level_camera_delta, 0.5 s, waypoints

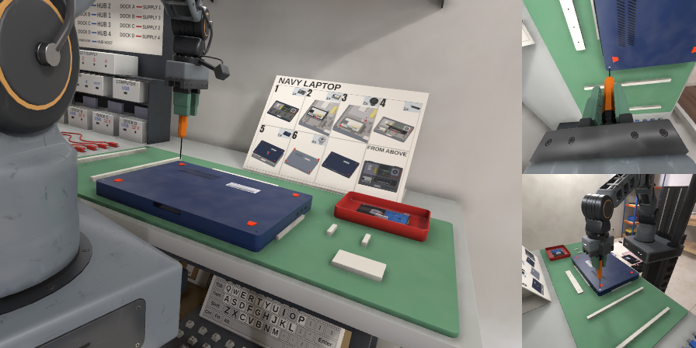R -164 95 816, 0 100 0, -41 0 -91, 18. Base. Camera 257, 3 27 96, 99 -12 0

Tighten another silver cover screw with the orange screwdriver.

R498500508500361499492
